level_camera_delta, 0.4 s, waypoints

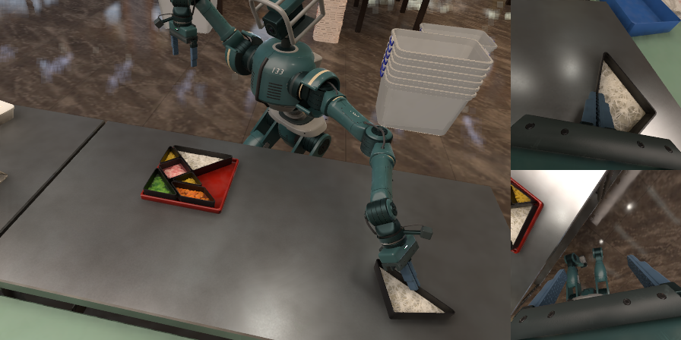R -219 582 1295, 0 100 0, -66 0 75, 110. L 468 807 525, 48 70 -53, -69 -6 -72, 3. Base. Camera 837, 5 65 76, 100 -7 0

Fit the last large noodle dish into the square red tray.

R500500500 L498444501501501500497 B500500500
